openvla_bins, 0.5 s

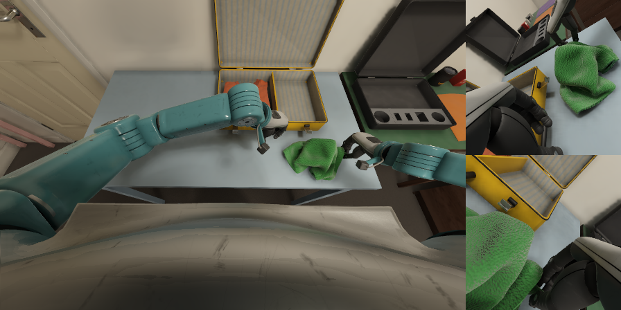R 406 -6 563, 1 40 91, 10 -91 40, 3, tips 13 38 125, 21 56 125, 3 54 126. L 122 -58 514, 0 41 91, -86 46 -21, 30, tips 15 -24 124, 22 -69 126, 4 -69 125. Base. Head 1 66. Camera 554, 0 -41 -91

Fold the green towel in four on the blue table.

134 120 110 128 121 111 0 128 128 128 128 128 128 128 128 128 128 128 128 128 128 128 79 128 128 128 128 128 128 128 128 128 128 128 128 128 128
